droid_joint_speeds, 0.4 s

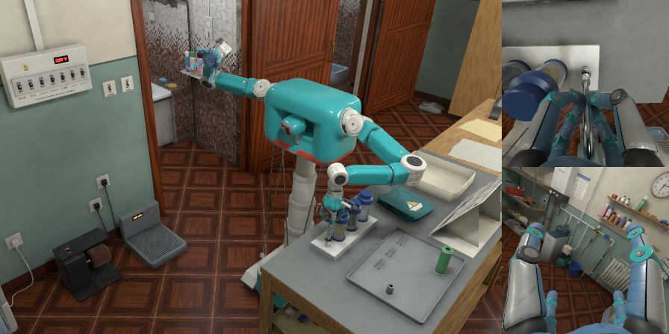R joints 45 82 15 130 -102 63 -32, 413 -291 1446, 90 44 -7, 39 -86 -33, 126, tips 0 -73 123, 72 0 123, 0 72 123, -72 0 123. L joints 28 79 -29 118 -98 92 86, 365 406 980, 0 0 -100, 72 70 0, 4, tips 0 10 120, 8 0 119, 0 -7 119, -9 0 119. Torso joints 516. Base. Camera 1505 1071 1996, -61 -60 -52, -71 71 2

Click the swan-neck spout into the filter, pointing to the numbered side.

[0.02, 0.00, -0.02, 0.00, 0.00, 0.00, 0.00, 0.00, 0.000, 0.000, 0.000, 0.000, 0.000, 0.000, 0.000, 0.000, 0.000, 0.000, 0.000, 0.000, -0.02, -0.02, -0.02, -0.02, -0.04, -0.03, -0.01, 1.00, 0.000, 0.000, 0.000, 0.000, 0.000, 0.000, 0.000, -0.002, 0.000, 0.001, 0.000, 0.001, -0.001, 0.000, 0.000, 0.000]
